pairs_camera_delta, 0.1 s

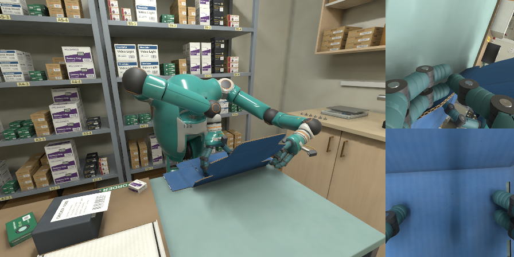R 103 155 732, 12 99 3, -91 12 -39, 92, tips 0 -55 145, 12 54 147, -12 56 146. L 311 127 694, -77 57 -28, -31 -72 -62, 0, tips 0 6 146, 12 -7 147, -12 -7 147. Base. Camera 392, -3 -95 -30

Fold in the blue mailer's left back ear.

R: position x=-2 y=+10 z=+3 rotation rx=+0.2 ry=+0.0 rz=+0.2 grip=-1 thumb thumb_x=+0 thumb_y=-1 thumb_z=+0 index index_x=+0 index_y=+0 index_z=+0 middle middle_x=+0 middle_y=-3 middle_z=+2 | L: position x=-7 y=+13 z=+0 rotation rx=-6.7 ry=+3.7 rz=-4.6 thumb thumb_x=+0 thumb_y=-12 thumb_z=-6 index index_x=+0 index_y=+9 index_z=-4 middle middle_x=+0 middle_y=+9 middle_z=-4 | base forward=+0 left=+0 turn_left=+0.0
